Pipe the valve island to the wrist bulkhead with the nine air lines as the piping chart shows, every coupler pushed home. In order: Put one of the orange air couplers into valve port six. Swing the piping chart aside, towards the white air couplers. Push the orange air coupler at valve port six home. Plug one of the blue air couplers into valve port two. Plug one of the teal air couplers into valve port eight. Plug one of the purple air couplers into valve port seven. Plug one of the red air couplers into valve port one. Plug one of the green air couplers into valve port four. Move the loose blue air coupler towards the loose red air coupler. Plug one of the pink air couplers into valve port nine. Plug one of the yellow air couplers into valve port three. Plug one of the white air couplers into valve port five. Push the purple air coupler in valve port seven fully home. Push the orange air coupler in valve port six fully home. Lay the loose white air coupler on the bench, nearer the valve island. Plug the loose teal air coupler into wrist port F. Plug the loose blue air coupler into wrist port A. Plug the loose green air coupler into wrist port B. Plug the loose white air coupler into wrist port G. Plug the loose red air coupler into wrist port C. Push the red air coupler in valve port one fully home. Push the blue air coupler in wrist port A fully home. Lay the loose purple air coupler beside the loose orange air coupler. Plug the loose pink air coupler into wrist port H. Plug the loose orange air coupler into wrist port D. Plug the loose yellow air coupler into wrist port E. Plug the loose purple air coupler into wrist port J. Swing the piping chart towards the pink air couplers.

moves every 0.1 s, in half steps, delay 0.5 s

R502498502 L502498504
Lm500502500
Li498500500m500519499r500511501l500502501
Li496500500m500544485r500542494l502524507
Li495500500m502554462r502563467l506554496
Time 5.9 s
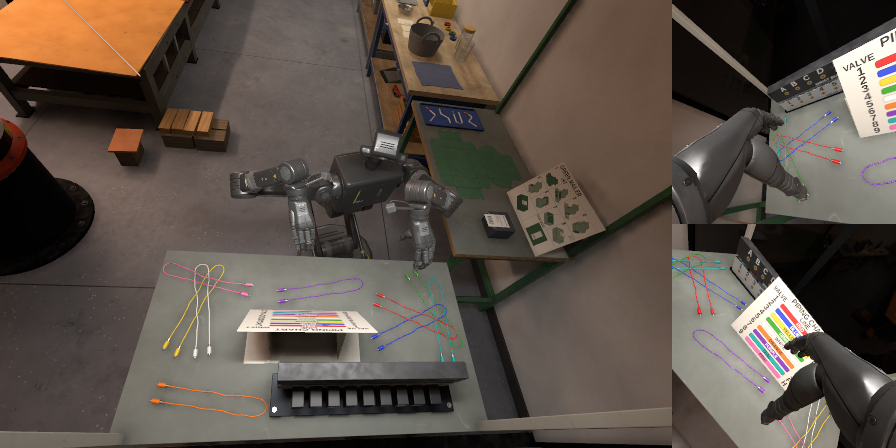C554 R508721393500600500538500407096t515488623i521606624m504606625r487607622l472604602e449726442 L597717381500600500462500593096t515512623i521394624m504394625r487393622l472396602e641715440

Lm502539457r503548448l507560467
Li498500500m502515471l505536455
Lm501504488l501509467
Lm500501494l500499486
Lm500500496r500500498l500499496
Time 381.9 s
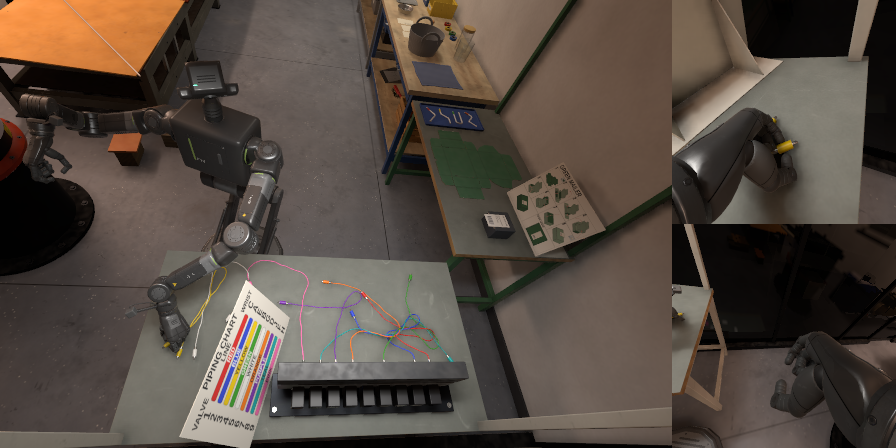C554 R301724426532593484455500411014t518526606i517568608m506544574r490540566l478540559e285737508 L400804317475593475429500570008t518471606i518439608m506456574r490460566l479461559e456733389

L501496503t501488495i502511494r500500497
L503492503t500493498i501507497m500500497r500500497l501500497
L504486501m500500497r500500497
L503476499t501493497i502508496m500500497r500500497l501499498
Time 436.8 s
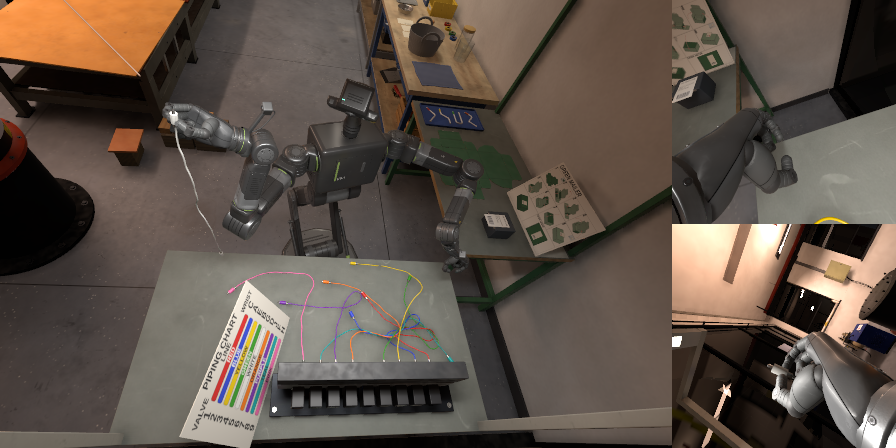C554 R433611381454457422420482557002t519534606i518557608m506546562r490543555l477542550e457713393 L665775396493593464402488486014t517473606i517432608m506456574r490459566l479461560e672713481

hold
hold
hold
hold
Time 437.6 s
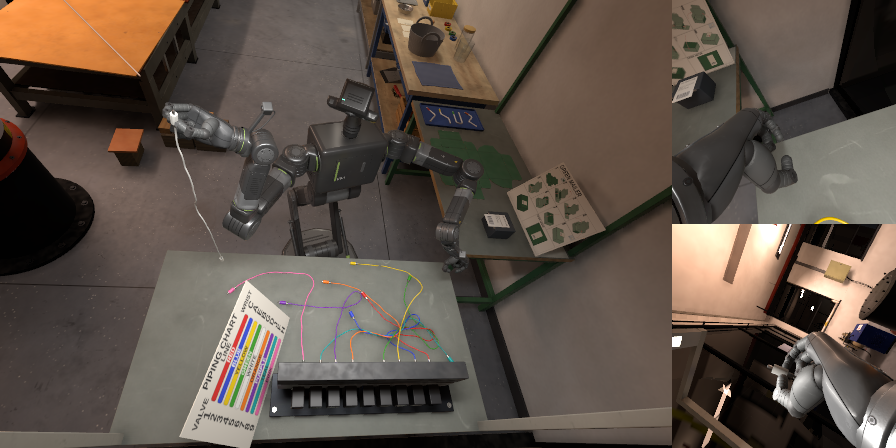C554 R433611381454457422420482557002t518534606i518557608m506545563r490543555l477542550e457713393 L665775396493593464402488486014t517473606i517432608m506456574r490459566l479461560e672713481

hold
hold
hold
hold
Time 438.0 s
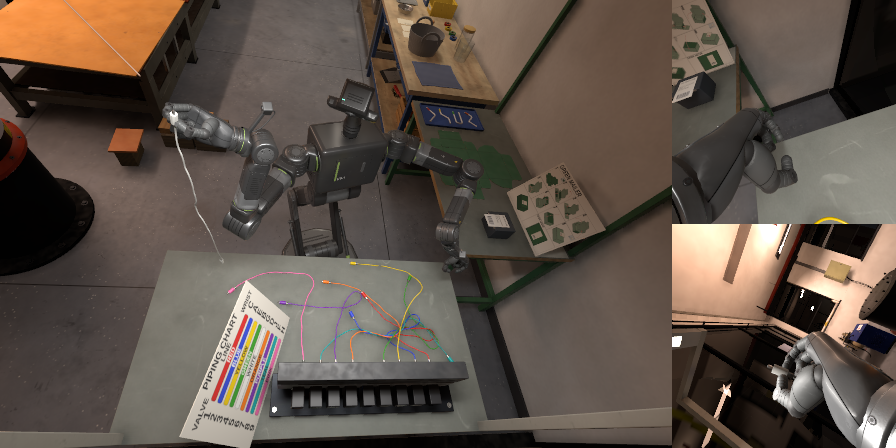C554 R433611381454457422420482557002t518534606i518557608m506545563r490543555l477542550e457713393 L665775396494593464402488486014t517473606i517432608m506456574r490459566l479461560e672713481

hold
hold
hold
hold
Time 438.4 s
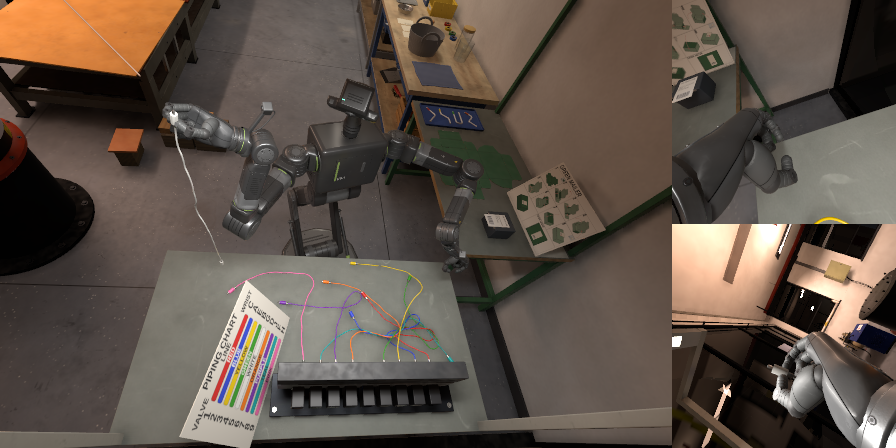C554 R433611381454457422420482557002t518534606i518557608m506545563r490543555l477542550e457713393 L665775396493593464402488486014t517473606i517432608m506456574r490459566l479461560e672713481

hold
hold
hold
hold
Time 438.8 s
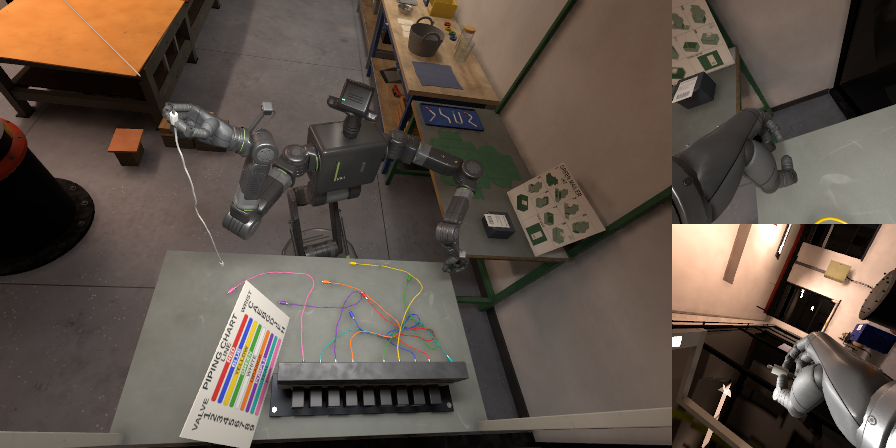C554 R433611381454457422420482557002t518534606i518557608m506545563r490543555l477542550e457713393 L665775396493593464402488486014t517473606i517432608m506456574r490459566l479461560e672713481

hold
hold
hold
hold
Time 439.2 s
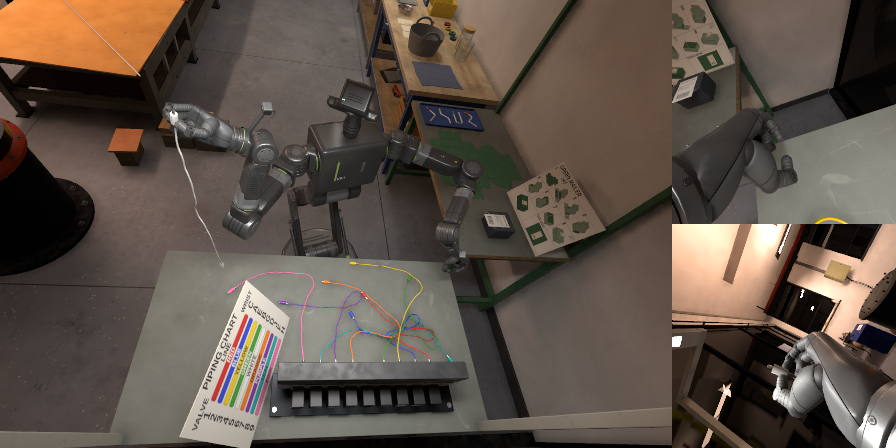C554 R433611381454457422420482557002t518534606i518557608m506545563r490543555l477542550e457713393 L665775396493593464402488486014t517473606i517432608m506456574r490459566l479461560e672713481

hold
hold
hold
hold
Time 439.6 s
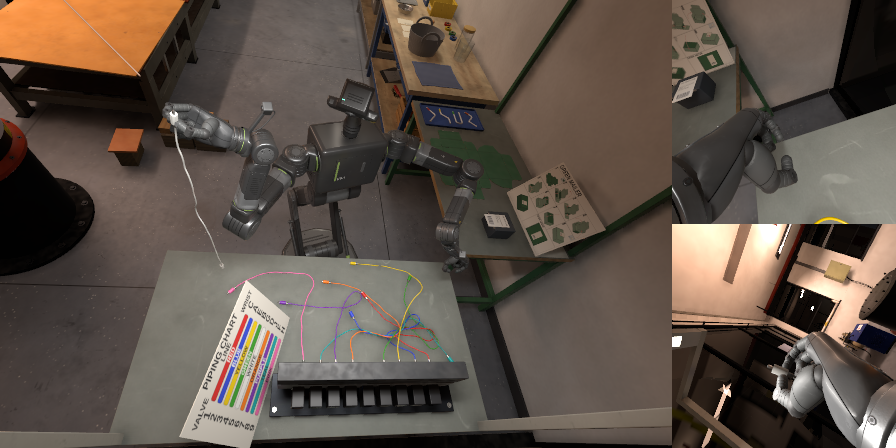C554 R433611381454457422420482557002t518534606i518557608m506545563r490543555l477542550e457713393 L665775396493593464402488486014t517473606i517432608m506456574r490459566l479461560e672713481

hold
hold
hold
hold
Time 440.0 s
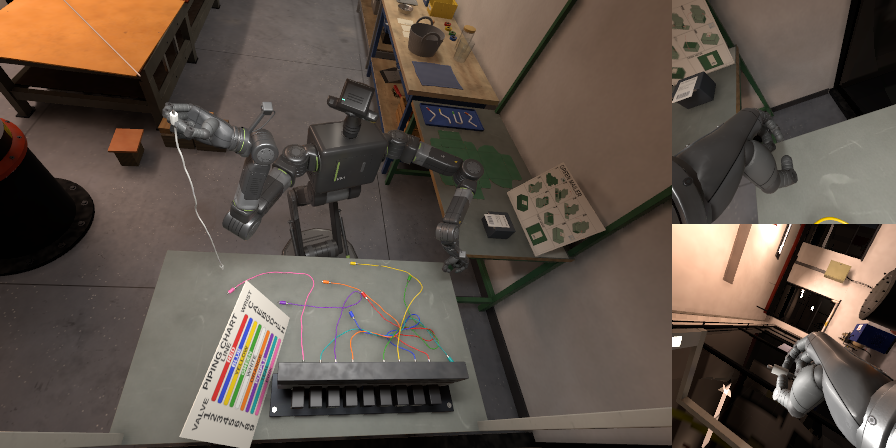C554 R433611381454457422420482557002t518534606i518557608m506545563r490543555l477542550e457713393 L665775396493593464402488486014t517473606i517432608m506456574r490459566l479461560e672713481

hold
hold
hold
hold
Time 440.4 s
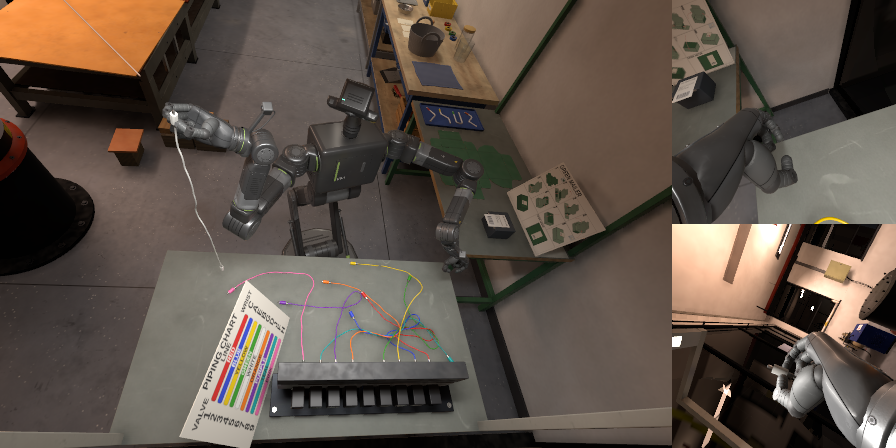C554 R433611381454457422420482557002t518534606i518557608m506545563r490543555l477542550e457713393 L665775396493593464402488486014t517473606i517432608m506456574r490459566l479461560e672713481

hold
hold
hold
hold
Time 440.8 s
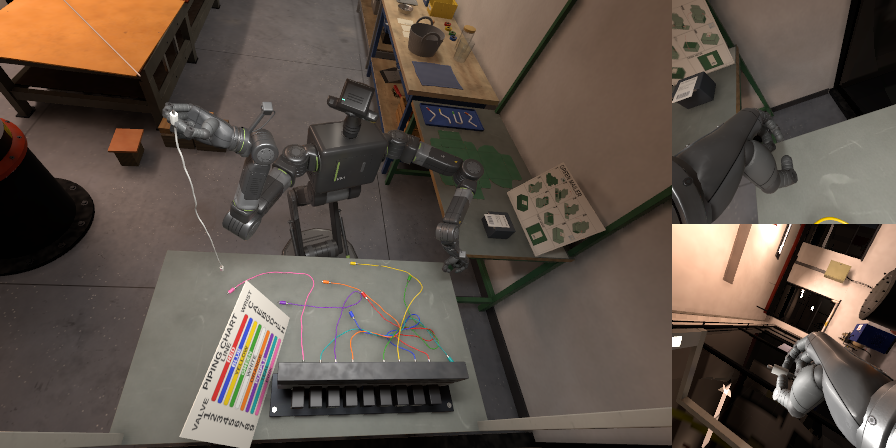C554 R433611381454457422420482557002t518534606i518557608m506545563r490543555l477542550e457713393 L665775396493593464402488486014t517473606i517432608m506456574r490459566l479461560e672713481

hold
hold
hold
hold
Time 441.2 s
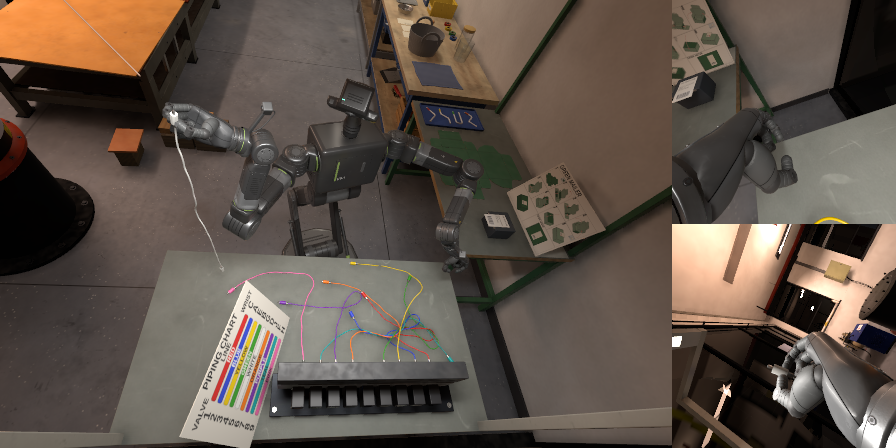C554 R433611381454457422420482557002t518534606i518557608m506545563r490543555l477542550e457713393 L665775396493593464402488486014t517473606i517432608m506456574r490459566l479461560e672713481

hold
hold
B500501500
B502506500
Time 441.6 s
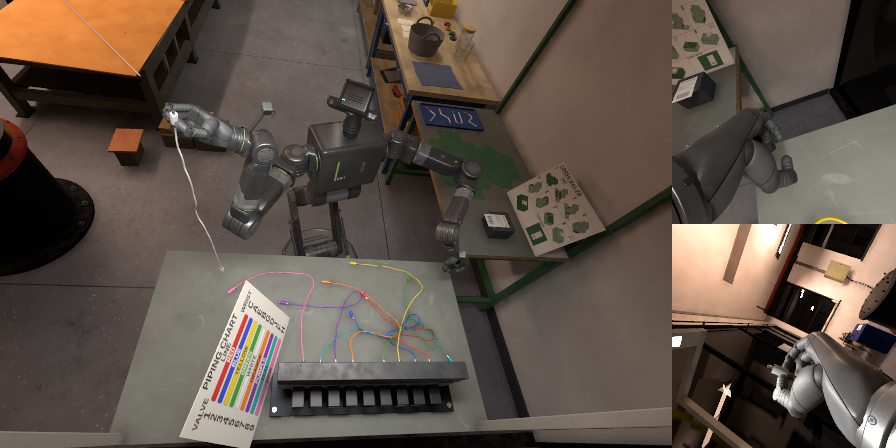C554 R433611381454457422420482557002t518534606i518557608m506545563r490543555l477542550e457713393 L665775396493593464402488486014t517473606i517432608m506456574r490459566l479461560e672713481

B506517500
B511530500
B516541500
B519550501
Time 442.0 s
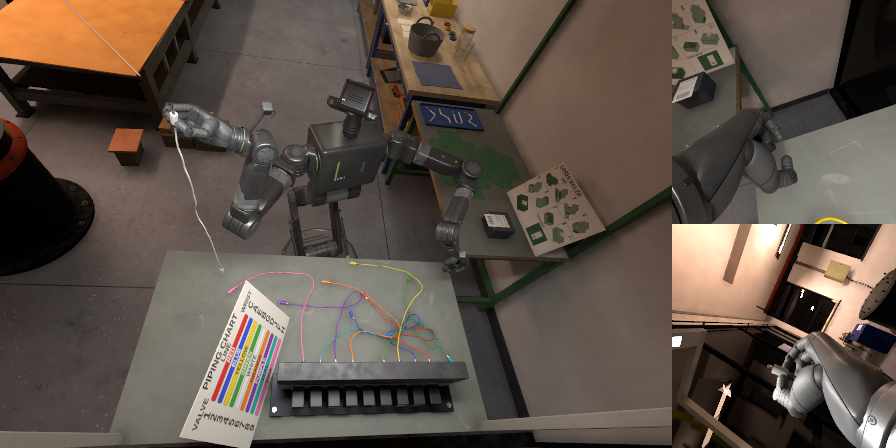C554 R433611381454457422420482557002t518534606i518557608m506545563r490543555l477542550e457713393 L665775396494593464402488486014t517473606i517432608m506456574r490459566l479461560e672713481

B521557501
B522561500
B523560500
B522557500
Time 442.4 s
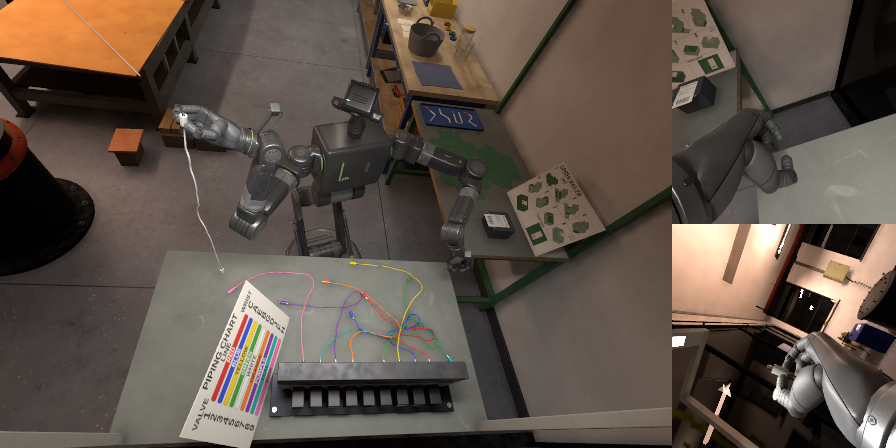C554 R441612382454457422420483557002t518534606i518557608m506545563r490543555l477542550e464713394 L673774396494593464402488486014t517473606i517432608m506456574r490459566l479461560e679713482

B520553501
B516545500
B513535500
B508522500
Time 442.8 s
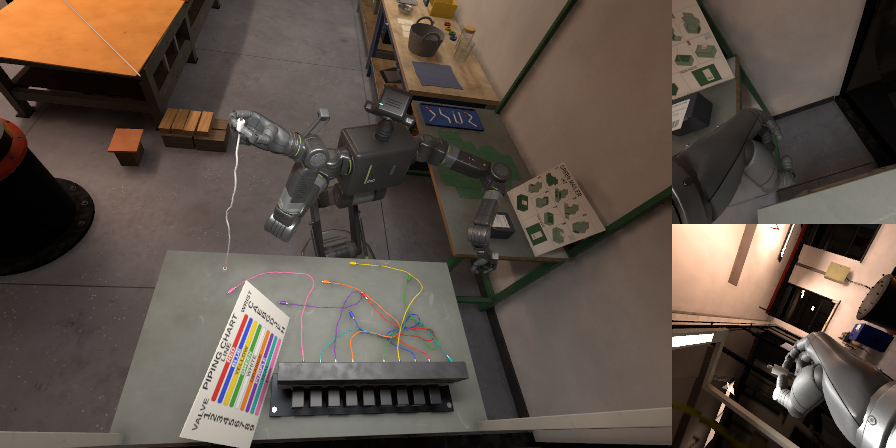C554 R469611382455457422420482557002t518534606i518557608m506545563r490543555l477542550e489713394 L701775397493593464402488486014t517473606i517432608m506456574r490459566l479461560e704714483

B504510500
hold
hold
hold
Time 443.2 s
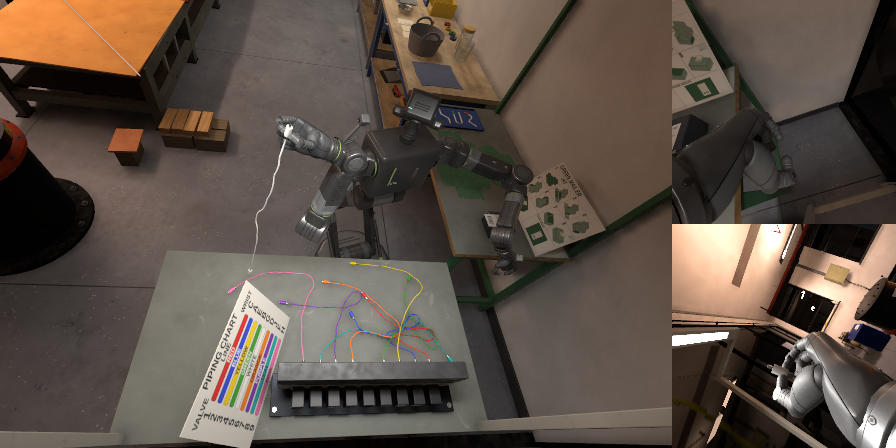C554 R493611383455457422420482557002t518534606i518557608m506545563r490543555l477542550e513713395 L724775398493593464402487486014t517473606i517432608m506456574r490459566l479461560e728713484

hold
hold
hold
hold
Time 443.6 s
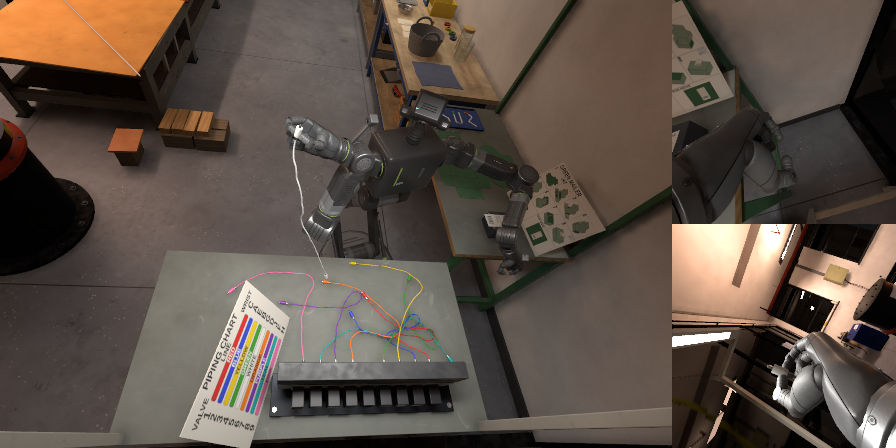C554 R495611383454457422420483557002t518534606i518557608m506545563r490543555l477542550e519713396 L727774398494593464402488486014t517473606i517432608m506456574r490459566l479461560e734713484

hold
hold
hold
hold
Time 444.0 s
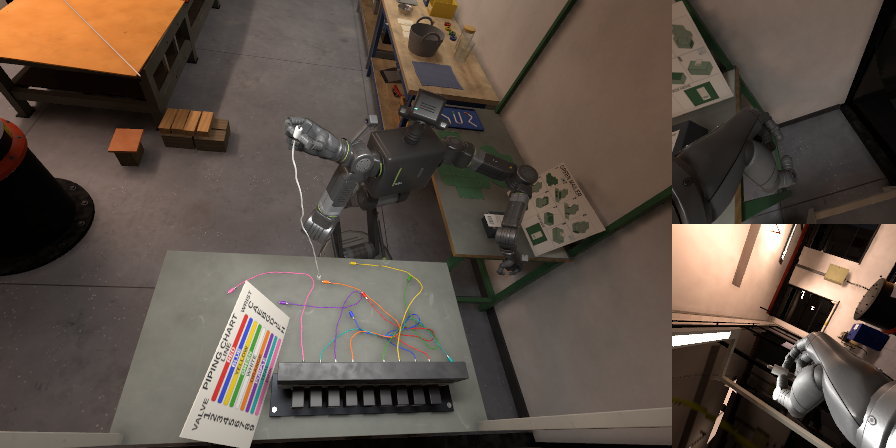C554 R496611383455457422420482557002t518534606i518557608m506545563r490543555l477542550e519713395 L727775398493593464402488486014t517473606i517432608m506456574r490459566l479461560e734713484

hold
hold
hold
hold
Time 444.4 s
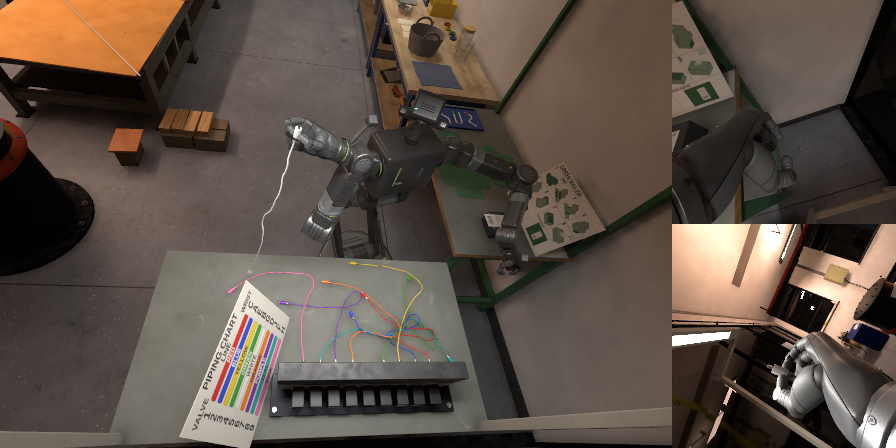C554 R495611383454457422419482557002t518534606i518557608m506545563r490543555l477542550e519713395 L727774398494593464402488486014t517473606i517432608m506456574r490459566l479461560e734713484

hold
hold
hold
hold
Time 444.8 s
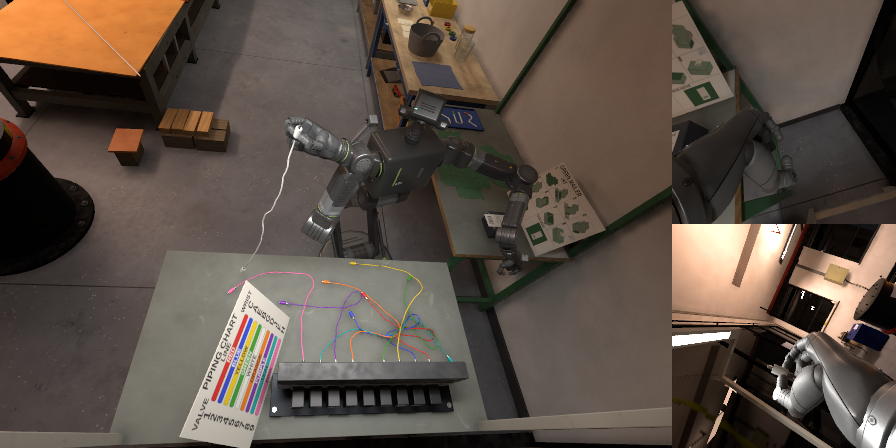C554 R495611383455457422420482557002t518534606i518557608m506545563r490543555l477542550e519713395 L727775398494593464402488486014t517473606i517432608m506456574r490459566l479461560e734713484

hold
hold
hold
R503502503
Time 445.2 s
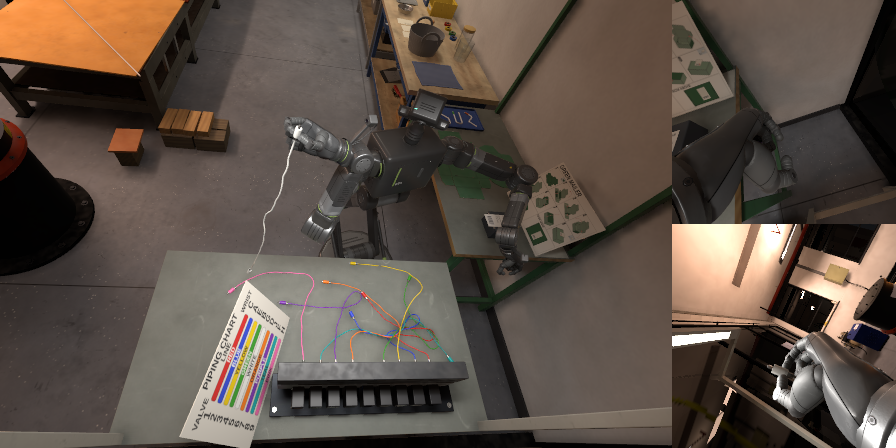C554 R495611383455457422420482557002t518534606i518557608m506545563r490543555l477542550e519713395 L727775398494593464402488486014t517473606i517432608m506456574r490459566l479461560e734713484

R509520501
R515544499
R527568497500498500500t501506497
R534582495503498497500t502507497e497570510
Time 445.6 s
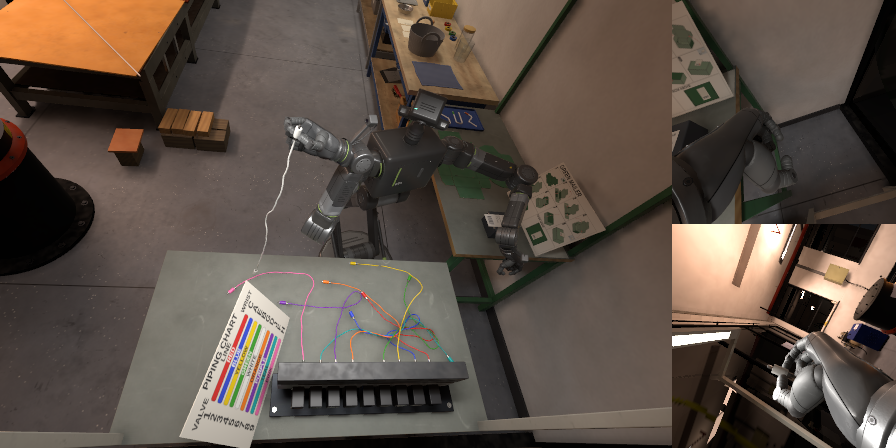C554 R495611383455457422420482557002t518534606i518557608m506545563r490543555l477542550e519713395 L727775398494593464402488486014t517473606i517432608m506456574r490459566l479461560e734713484

R548588492507498496500t502509496i502491495e505566509
R556588491511498496500t501511495i502489494e515558507
R566586490515496495500t501512494i502488493e528554501
R570586489517496494500t501514493i503487492e535550498
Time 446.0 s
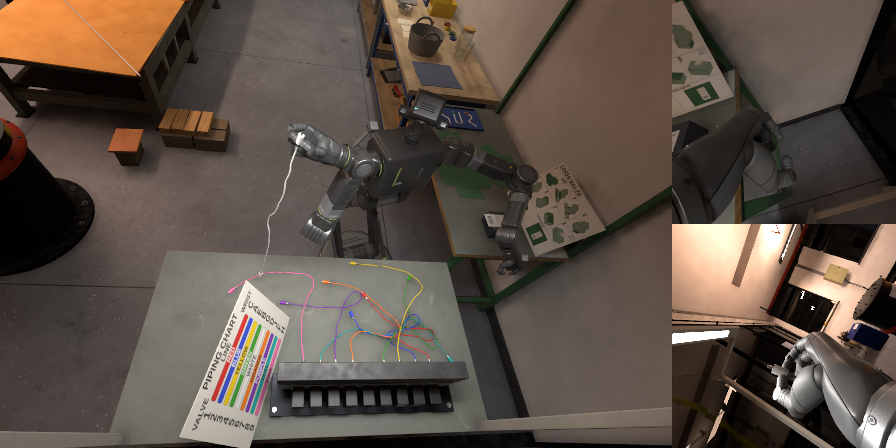C554 R497617382455457422420482557002t518534606i518557608m506545563r490543555l477542550e519717396 L727775398494593464402488486014t517473606i517432608m506456574r490459566l479461560e734713484

R574584487516496492500t502515492i502485490e547548497
R576584487516496492500e580560494
R576584487518496492500i503486491e609572497
R576588487520494491500e621580507
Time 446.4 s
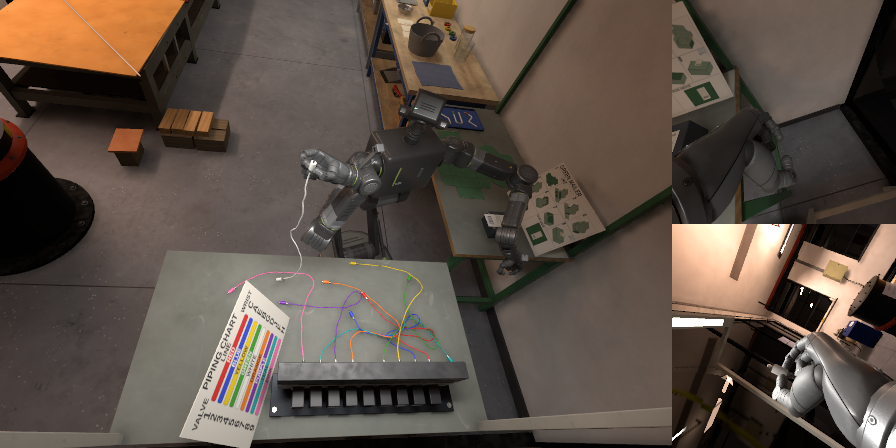C554 R507635380455462419418481554002t519534606i519557608m506545563r490543555l477542550e520730397 L727774398494593464402488486014t517473606i517432608m506456574r490459566l479461560e734713484

R576584489518494492500e606572519
R574586487518496492500e600572532
R572586488518496492500e592568540
R571586486518494492500
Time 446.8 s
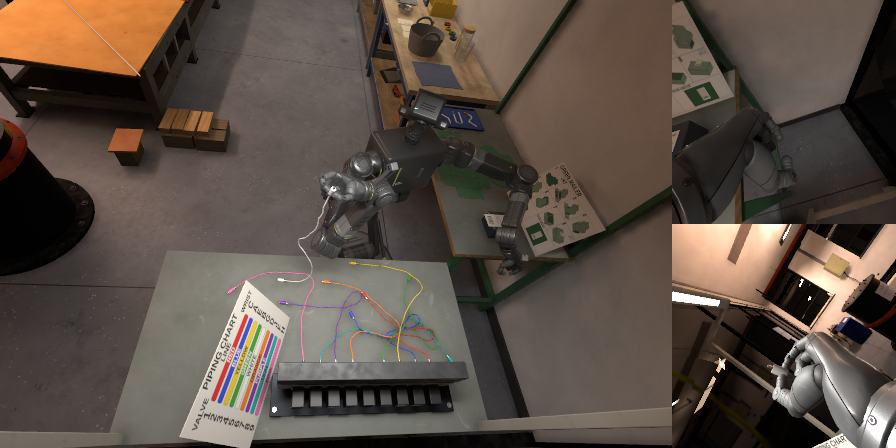C554 R521653378456473414416479549001t519534606i519556607m506545563r490543555l477542550e529741397 L727774398494593464402488486014t517473606i517432608m506456574r490459566l479461560e734713484

R574584487516494492500
R575586485516494492500
R573586486518494492500
R573586486518494490500e538536544
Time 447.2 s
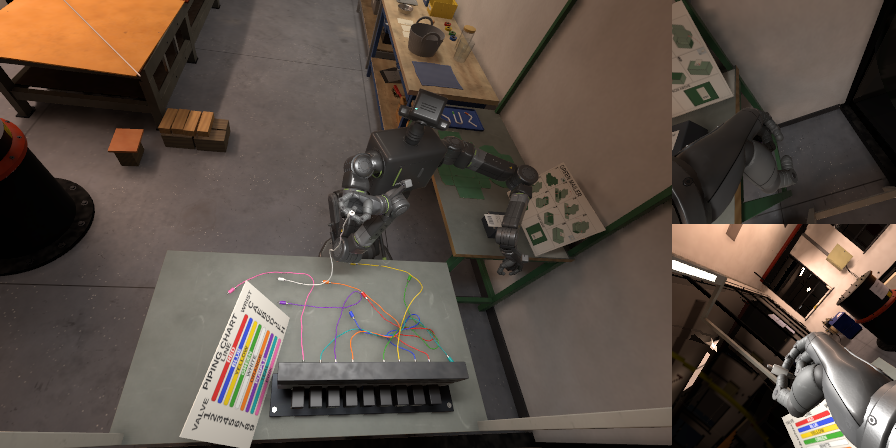C554 R537671374458487410413478544001t519534606i519556607m506545563r490543555l477542550e551756400 L727775398494593464402488486014t517473606i517432608m506456574r490459566l479461560e734713484

R573588486518494490500e536532543
R571586486518494490500t502514493i503487492e534530543
R571586486518494492500t502515492i503486491e536526545
R571584486518494490500t502514493i503487492e536522543
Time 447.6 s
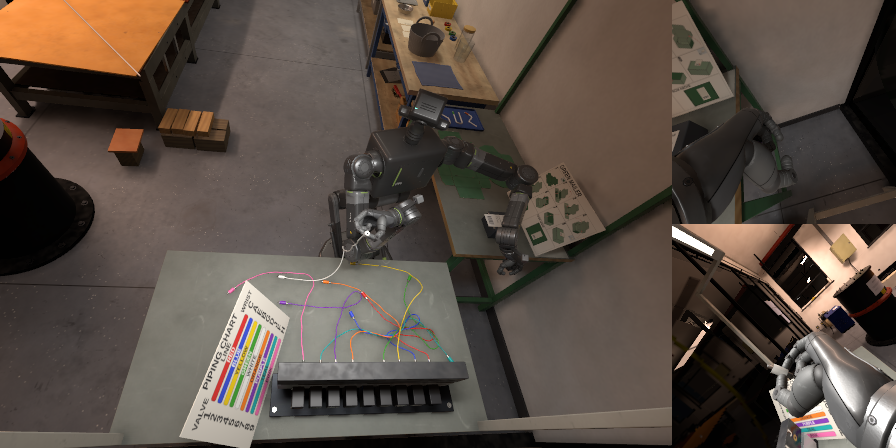C554 R552688372462500408410478538001t519534606i519556607m506545563r490543555l477542550e563767409 L727775398494593464402488486014t517473606i517432608m506456574r490459566l479461560e734713484

R568588483520492489500t501513494i502488493e530518538
R562592479523490486500t502514493i503487492e522512528
R549594471528490484500t502515491i502486490e510508516
R536592464531488481500e505504509
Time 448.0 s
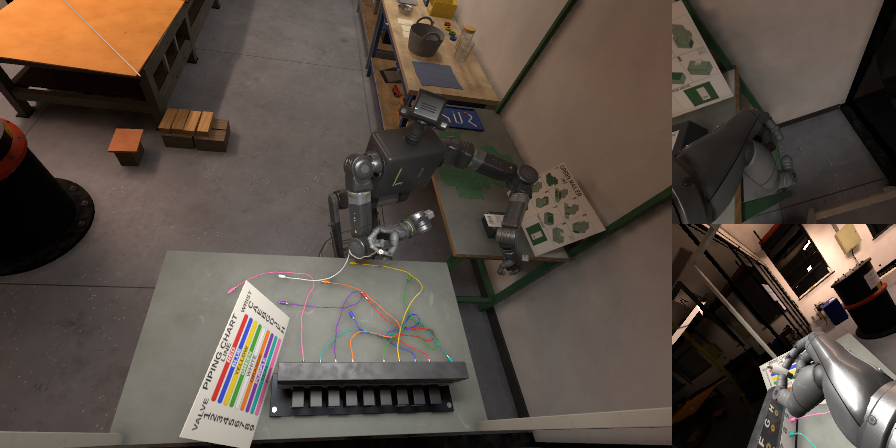C554 R567706368466513407407480531001t519534606i519556607m506545563r490543555l477542550e571774418 L727775398493593464402488486014t517473606i517432608m506456574r490459566l479461560e734714484

R519586457533488478500i503486491e505504509
R506580456534486476500t501515492e506502506
R495574453534486476500
R486568454534486476500e494498494
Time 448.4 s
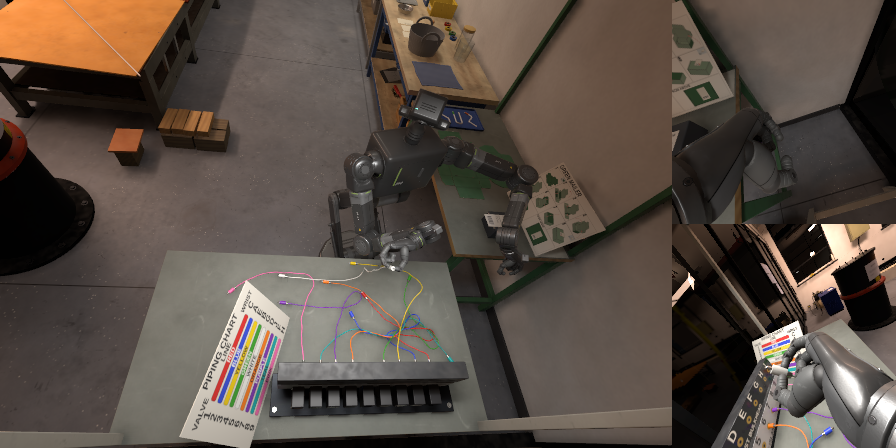C554 R581725365472528408404483524001t518534606i520556608m506545563r490543555l477542550e576778426 L727775398493593464402488486014t517473606i517432608m506456574r490459566l479461560e734713484

R482562453532488476500e489494487
R478558453532488476500
R475558451531488474500
R475558451531488473500
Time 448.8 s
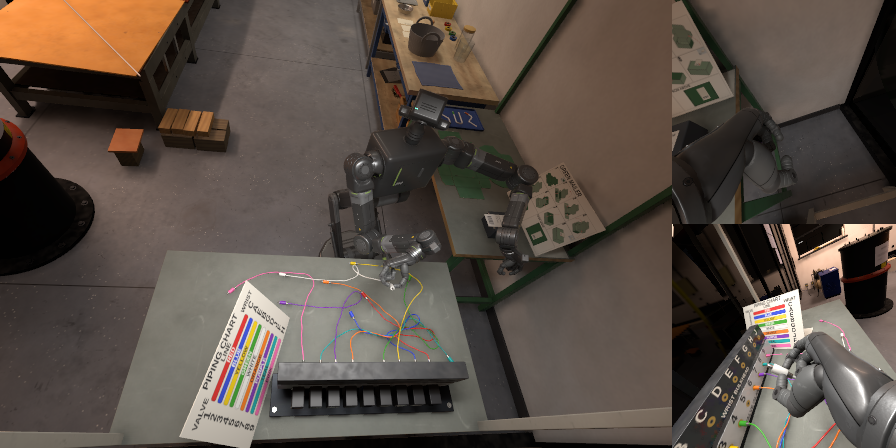C554 R585743356485551415401493514001t519534606i519556607m506545563r490543555l477542550e577778428 L727775398493593464402488486014t517473606i517432608m506456574r490459566l479461560e734713484

R476558453531488473500
R478560453531488473500e494484475
R477562451529488473500e480482467
R474564448529490473500e480480465
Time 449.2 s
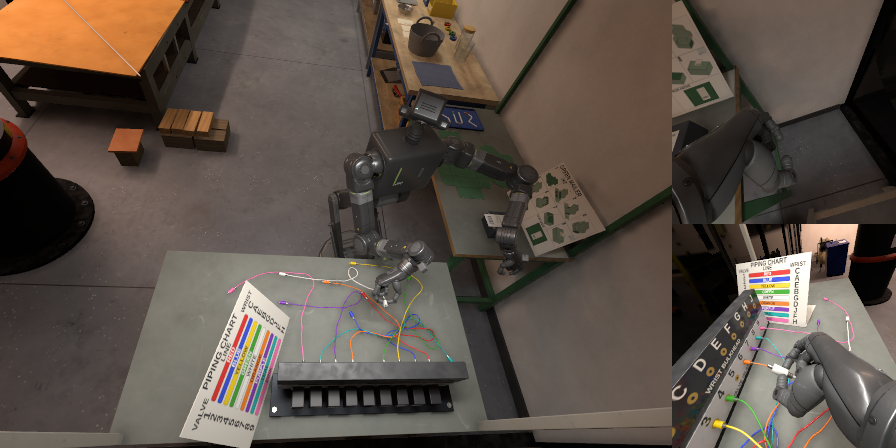C554 R583756347501569428400507505001t519534606i519556607m506545563r490543555l477542550e576778426 L727775398493593464402488486014t517473606i517432608m506456574r490459566l479461560e734713484

R473566446529492473500e483476463
R477568446525492475500
R485564450519494481500
R491558455511496488500
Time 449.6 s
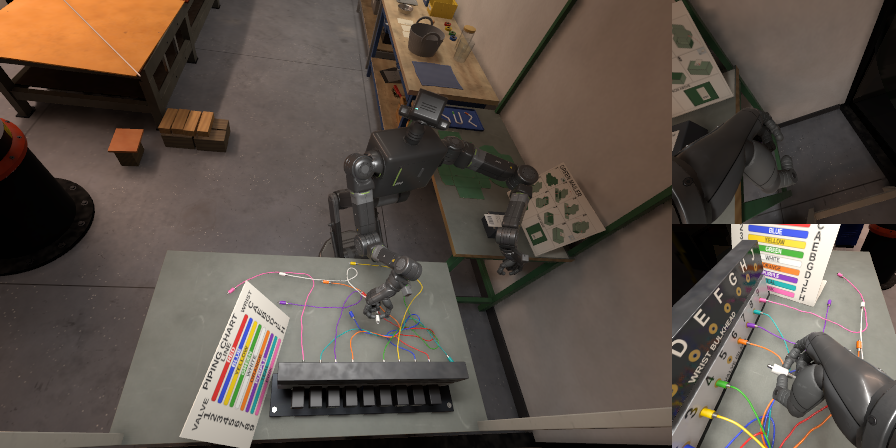C554 R580769338520581445403524500001t519534606i519556607m506545563r490543555l477542550e576775423 L727775398493593464402488486014t517473606i517432608m506456574r490459566l479461560e734713484

R494546464
R496534476
R498516488
R499504496t502513493i503487492
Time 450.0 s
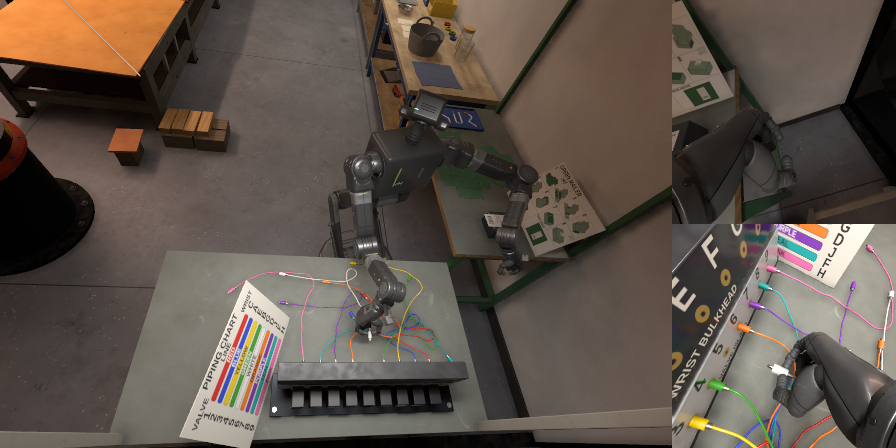C554 R576783328537585462409541501001t519534606i519556607m506545563r490543555l477542550e573771415 L727775398493593464402488486014t517473606i517432608m506456574r490459566l479461560e734714484

Rt501509496i502491495m500501499
Rt500506498i501494497
Rt500506497
hold
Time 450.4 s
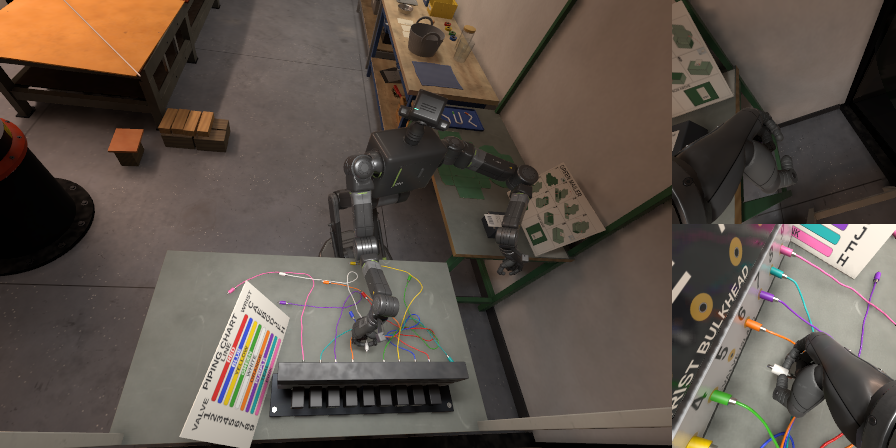C554 R576792321541584465410544501001t519534606i519556607m506545563r490543555l477542550e572768412 L727775398493593464402488486014t517473606i517432608m506456574r490459566l479461560e734713484

hold
R500498487
R501498472
R502496461502500499500
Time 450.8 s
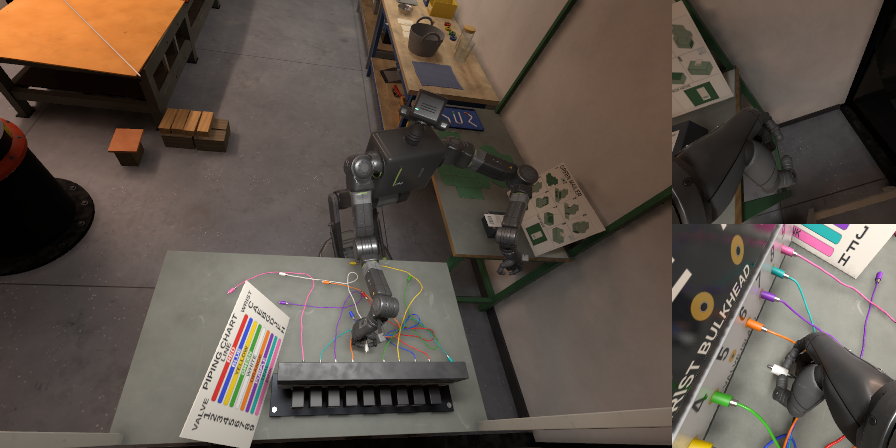C554 R576792321541584465410544501002t519534606i518557608m506546562r490543555l477542550e572768412 L727775398493593464402488486014t517473606i517432608m506456574r490459566l479461560e734713484

R504498461
R503496465
R502498470t501508496i502491495m500499501
R500496477t500508496i502491496
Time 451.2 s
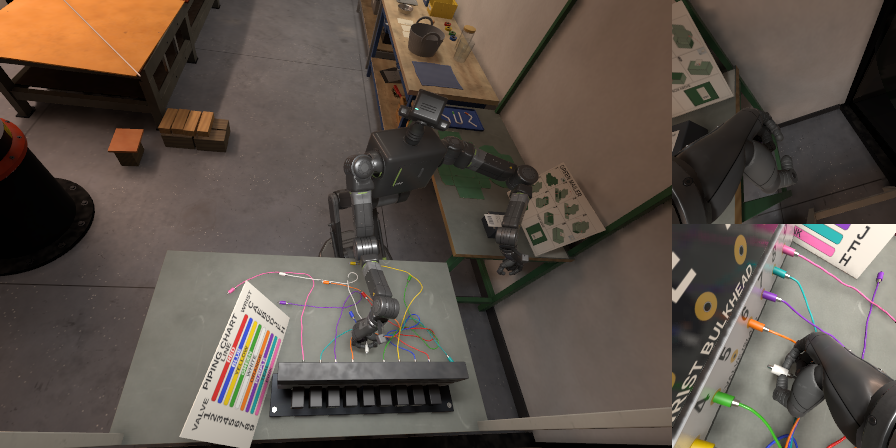C554 R576792319541584465410544501002t518534606i518557608m506546562r490543555l477542550e572767411 L727775398493593464402488486014t517473606i517432608m506456574r490459566l479461560e734714484

R499498484i502492496
R498496488i501492496
R498498488
R500496487
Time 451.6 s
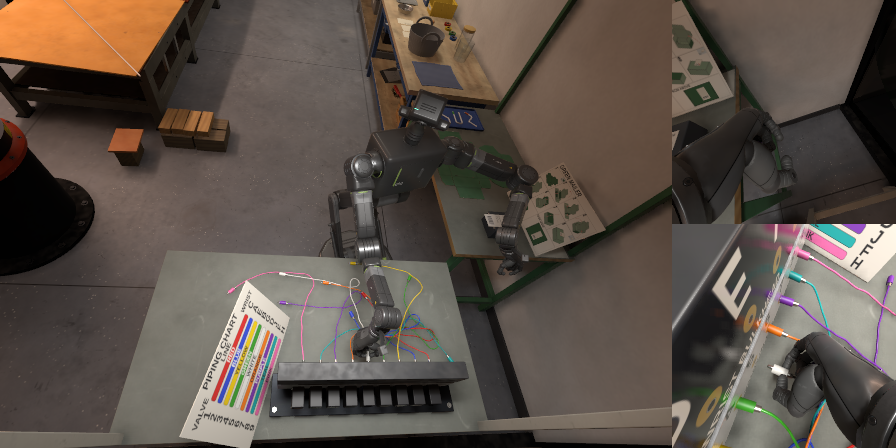C554 R577792312541585466410544502002t518534606i518557608m506546562r490543555l477542550e572760405 L727775398493593464402488486014t517473606i517432608m506456574r490459566l479461560e734714484

R500498487
R500496487
R499494485t501509496i502490495
R501494485t502511495i502489494
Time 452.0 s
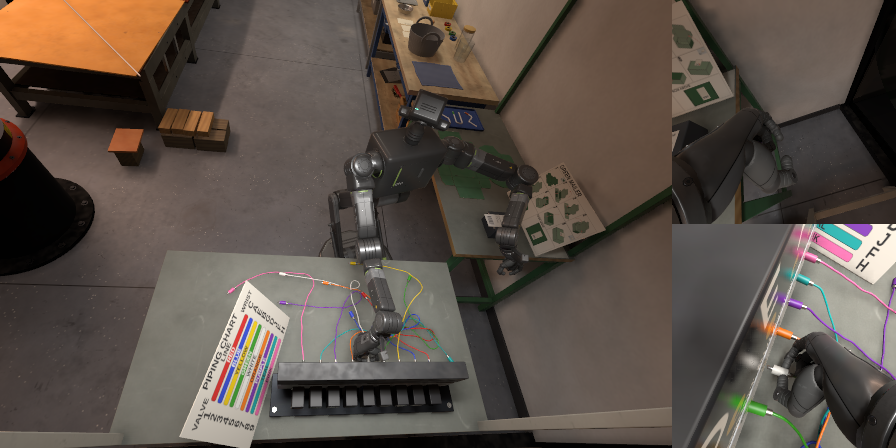C554 R577792308541585466410544502002t518534606i519557608m506545563r490543555l477542550e572756402 L727775398493593464402488486014t517473606i517432608m506456574r490459566l479461560e734713484

R501494485t503512494i503487493
R501494489t503514493i503486491
R499492490t504515492i504484490
R496494489498498501500
